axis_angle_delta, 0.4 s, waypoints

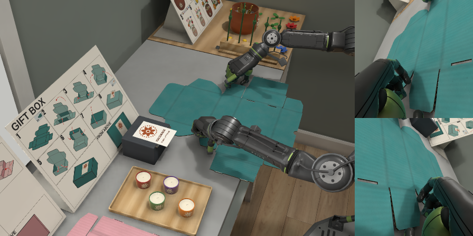R 648 -173 6, 23 3 -97, 54 83 15, 30, tips 16 16 107, 16 78 108, 6 43 74, -10 40 66, -22 39 60. L 650 153 6, 25 -5 -97, -54 82 -18, 31, tips 16 -15 107, 16 -79 108, 6 -43 74, -10 -40 66, -21 -39 59. Base. Camera 364 1099 948, 29 -70 -65, -92 -39 1

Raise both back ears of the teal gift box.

right position: 0.0 0.2 0.1; rotation: 0.39 -0.11 -0.91 0.3; gripper: 3.1; thumb: 0.1 0.0 0.1; index: 0.0 0.0 0.0; middle: -0.1 0.0 0.0; ring: 0.0 0.0 0.0; little: 0.1 0.0 -0.1
left position: 0.1 -0.4 0.1; rotation: -0.01 0.01 1.00 0.7; gripper: 3.0; thumb: 0.1 0.0 0.0; index: -0.1 0.0 0.0; middle: -0.1 0.0 0.0; ring: 0.0 0.0 0.0; little: 0.0 0.0 0.0
base: 0.0 0.0 0.0
